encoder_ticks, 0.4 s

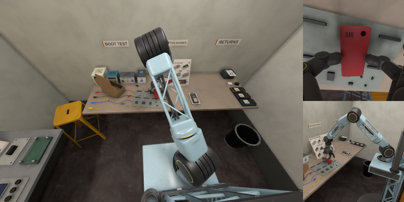R joints -26 46 -27 101 30 40 75, 731 78 845, 0 -1 -100, -2 -100 1, 47, tips 0 -36 158, 30 110 168, 0 34 162, -30 110 168. Torso joints 494. Camera 15 197 1638, 61 -6 -79, -9 -100 0
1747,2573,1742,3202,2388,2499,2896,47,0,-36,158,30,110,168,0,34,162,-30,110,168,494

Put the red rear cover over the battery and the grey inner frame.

1808,2543,1726,3238,2366,2497,2833,32,0,-33,158,30,97,176,0,27,160,-30,97,175,494
